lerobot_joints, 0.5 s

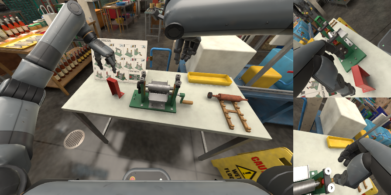R joints 119 68 -92 119 90 -102 118, 538 -150 1101, -1 0 -100, 65 -76 0, 31, tips 17 23 124, 26 71 125, 6 71 124, -13 40 67. L joints 67 52 -30 75 110 -107 -64, 599 210 1016, 0 0 -100, 29 96 0, 49, tips 17 -1 125, 27 -89 126, 6 -44 74, -13 -40 66. Torso joints 560. Base. Head 0 49. Camera 129 0 1312, 66 0 -75, 0 -100 0
{"right_j1.pos": 119.2, "right_j2.pos": 67.7, "right_j3.pos": -91.5, "right_j4.pos": 118.6, "right_j5.pos": 90.4, "right_j6.pos": -101.6, "right_j7.pos": 117.9, "right_grip.pos": 32, "right_thumb_x.pos": 16.7, "right_thumb_y.pos": 23.1, "right_thumb_z.pos": 123.5, "right_index_x.pos": 25.7, "right_index_y.pos": 70.9, "right_index_z.pos": 124.5, "right_middle_x.pos": 5.6, "right_middle_y.pos": 70.8, "right_middle_z.pos": 124.2, "right_ring_x.pos": -13.1, "right_ring_y.pos": 40.2, "right_ring_z.pos": 66.5, "left_j1.pos": 66.7, "left_j2.pos": 51.6, "left_j3.pos": -29.7, "left_j4.pos": 75.1, "left_j5.pos": 109.7, "left_j6.pos": -106.8, "left_j7.pos": -64.0, "left_grip.pos": 51, "left_thumb_x.pos": 17.1, "left_thumb_y.pos": -1.3, "left_thumb_z.pos": 124.6, "left_index_x.pos": 27.4, "left_index_y.pos": -89.1, "left_index_z.pos": 125.6, "left_middle_x.pos": 5.6, "left_middle_y.pos": -43.9, "left_middle_z.pos": 74.2, "left_ring_x.pos": -13.1, "left_ring_y.pos": -40.2, "left_ring_z.pos": 66.4, "t1.pos": 559.8, "forward.pos": 0.0, "left.pos": 0.0, "turn_left.pos": 0.0, "pan.pos": 0.1, "tilt.pos": 48.8}

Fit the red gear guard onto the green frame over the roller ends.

{"right_j1.pos": 119.4, "right_j2.pos": 67.5, "right_j3.pos": -91.4, "right_j4.pos": 118.0, "right_j5.pos": 90.4, "right_j6.pos": -101.7, "right_j7.pos": 117.6, "right_grip.pos": 33, "right_thumb_x.pos": 16.5, "right_thumb_y.pos": 23.2, "right_thumb_z.pos": 123.8, "right_index_x.pos": 25.9, "right_index_y.pos": 70.8, "right_index_z.pos": 124.5, "right_middle_x.pos": 5.6, "right_middle_y.pos": 70.7, "right_middle_z.pos": 124.2, "right_ring_x.pos": -13.2, "right_ring_y.pos": 40.2, "right_ring_z.pos": 66.6, "left_j1.pos": 68.7, "left_j2.pos": 51.8, "left_j3.pos": -33.4, "left_j4.pos": 73.6, "left_j5.pos": 112.3, "left_j6.pos": -107.5, "left_j7.pos": -68.5, "left_grip.pos": 53, "left_thumb_x.pos": 17.1, "left_thumb_y.pos": 0.0, "left_thumb_z.pos": 123.4, "left_index_x.pos": 27.4, "left_index_y.pos": -92.3, "left_index_z.pos": 124.3, "left_middle_x.pos": 5.6, "left_middle_y.pos": -43.9, "left_middle_z.pos": 75.5, "left_ring_x.pos": -13.1, "left_ring_y.pos": -40.2, "left_ring_z.pos": 66.4, "t1.pos": 560.2, "forward.pos": 0.1, "left.pos": 0.0, "turn_left.pos": 0.0, "pan.pos": 0.2, "tilt.pos": 48.8}
